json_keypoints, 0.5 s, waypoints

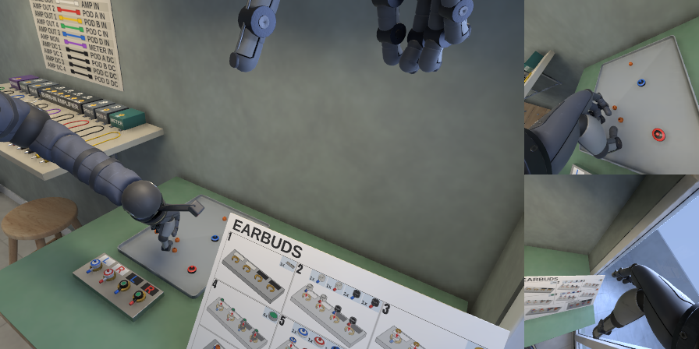R 480 -100 582, 0 0 -100, 100 0 0, 96, tips 15 -12 123, 21 106 124, 4 106 125, -13 107 122, -28 104 102. L 407 371 48, -1 0 -100, -40 -92 0, 12, tips 17 -28 107, 18 -66 108, 6 -43 74, -10 -40 66, -22 -39 60. Base. Camera 350 -301 618, 35 80 -49, 93 -37 6
{"right": {"points": [479.7, -100.2, 702.2, 421.7, -100.2, 582.2, 537.7, -100.3, 582.2], "thumb": [15.0, -12.0, 123.1], "index": [21.1, 105.6, 124.2], "middle": [4.0, 106.3, 125.3], "ring": [-12.5, 106.7, 121.6], "little": [-28.2, 104.4, 102.2]}, "left": {"points": [407.7, 371.2, 168.4, 400.8, 356.8, 48.4, 413.4, 385.9, 48.4], "thumb": [17.4, -27.8, 106.6], "index": [17.9, -65.9, 107.7], "middle": [5.8, -43.3, 74.5], "ring": [-9.8, -40.0, 65.7], "little": [-21.5, -38.8, 59.8]}, "base": [0.0, 0.0, 0.000]}

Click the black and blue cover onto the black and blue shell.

{"right": {"points": [480.0, -100.1, 702.0, 421.9, -100.1, 582.0, 537.9, -100.2, 582.0]}, "left": {"points": [516.2, 400.1, 153.4, 508.3, 385.4, 33.5, 524.1, 413.4, 33.3], "thumb": [17.4, -27.4, 107.5], "index": [17.8, -65.9, 107.7], "middle": [6.2, -43.3, 74.2], "ring": [-9.9, -40.0, 65.6], "little": [-21.3, -38.7, 59.9]}, "base": [0.0, 0.1, 0.000]}
